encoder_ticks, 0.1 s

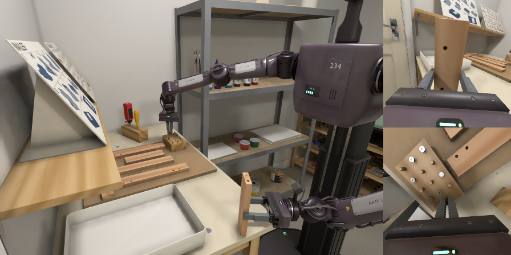R joints 80 46 -133 17 -62 44 17, 489 -651 84, 0 0 -100, 85 -53 0, 6. L joints 44 39 -118 90 69 -10 -125, 500 71 88, 88 -47 0, -47 -88 0, 59. Torso joints 784. Base. Camera 888 497 574, -40 -84 -36, -90 43 -1
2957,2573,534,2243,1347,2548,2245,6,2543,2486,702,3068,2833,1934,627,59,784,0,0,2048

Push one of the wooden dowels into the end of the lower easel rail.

3002,2605,588,2286,1285,2475,2196,0,2542,2485,702,3066,2832,1934,629,49,784,0,0,2048
